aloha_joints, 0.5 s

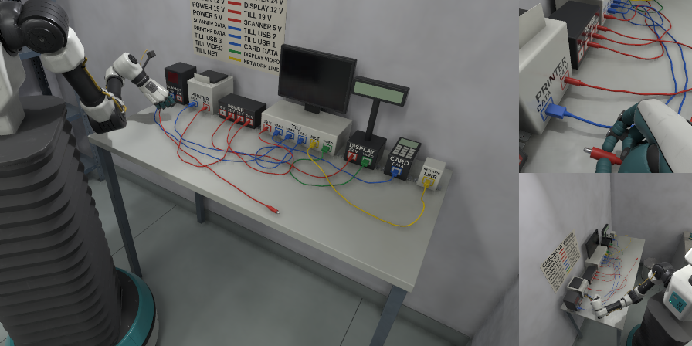R joints 17 12 83 -28 -106 143, 428 -452 44, 38 -30 -88, -79 -61 -13, 1, tips 18 35 106, 19 56 108, 6 45 63, -10 43 56, -22 41 51. Torso joints 433. Base. Camera -966 -438 695, 77 -23 -59, -26 -96 3
[0.292, 0.214, 1.445, -0.486, -1.854, 2.492, 0.01, 0.018, 0.035, 0.106, 0.019, 0.056, 0.108, 0.006, 0.045, 0.063, -0.010, 0.043, 0.056, -0.022, 0.041, 0.051, 0.433, 0.000, 0.000, 0.000]

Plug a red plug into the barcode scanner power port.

[0.282, 0.212, 1.465, -0.489, -1.862, 2.491, 0.00, 0.019, 0.041, 0.103, 0.020, 0.049, 0.105, 0.006, 0.045, 0.063, -0.010, 0.043, 0.056, -0.021, 0.041, 0.051, 0.433, 0.022, -0.010, 0.046]
